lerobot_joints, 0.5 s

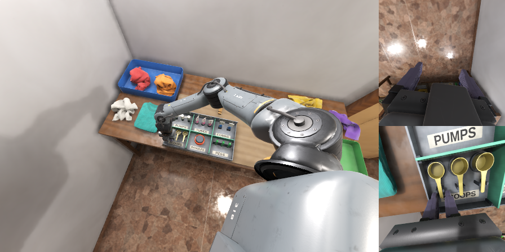R joints 50 36 -86 67 -57 -21 8, 464 -280 40, 1 -1 -100, -96 -27 0, 19. L joints -17 9 12 118 43 -107 39, 300 400 179, 0 0 -100, 100 0 0, 94. Torso joints 620. Base. Camera 190 -54 931, 21 -38 -90, -87 -48 0
{"right_j1.pos": 49.8, "right_j2.pos": 36.2, "right_j3.pos": -85.9, "right_j4.pos": 66.9, "right_j5.pos": -57.3, "right_j6.pos": -21.0, "right_j7.pos": 7.7, "right_grip.pos": 20, "left_j1.pos": -17.0, "left_j2.pos": 8.7, "left_j3.pos": 11.8, "left_j4.pos": 117.8, "left_j5.pos": 43.4, "left_j6.pos": -106.8, "left_j7.pos": 39.0, "left_grip.pos": 100, "t1.pos": 619.8, "forward.pos": 0.0, "left.pos": 0.0, "turn_left.pos": 0.0}

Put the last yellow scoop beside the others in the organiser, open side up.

{"right_j1.pos": 52.5, "right_j2.pos": 40.6, "right_j3.pos": -84.6, "right_j4.pos": 77.0, "right_j5.pos": -63.3, "right_j6.pos": -22.7, "right_j7.pos": 14.0, "right_grip.pos": 20, "left_j1.pos": -17.0, "left_j2.pos": 8.8, "left_j3.pos": 11.7, "left_j4.pos": 117.9, "left_j5.pos": 43.4, "left_j6.pos": -106.9, "left_j7.pos": 39.1, "left_grip.pos": 100, "t1.pos": 619.0, "forward.pos": -0.2, "left.pos": -0.1, "turn_left.pos": 0.0}
